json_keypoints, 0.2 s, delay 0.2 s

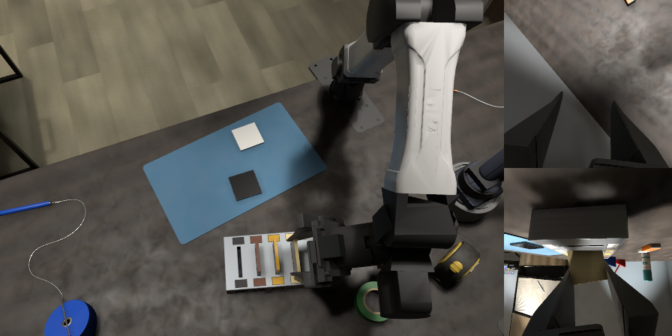R 341 -29 62, 72 -40 -57, 37 91 -18, 49. L 372 303 154, 48 -14 -86, -81 -45 -38, 75. Camera 483 92 714, -21 -40 -89, -89 45 0
{"right": {"points": [255.3, 19.1, 129.8, 328.6, -60.8, 68.0, 354.2, 2.1, 55.6]}, "left": {"points": [314.1, 319.2, 257.7, 334.0, 281.1, 136.1, 410.6, 324.0, 172.2]}}

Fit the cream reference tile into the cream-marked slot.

{"right": {"points": [250.2, 5.0, 118.4, 328.7, -61.4, 49.7, 351.2, -7.0, 48.2]}, "left": {"points": [314.1, 319.1, 257.8, 334.0, 280.9, 136.1, 410.6, 323.8, 172.2]}}
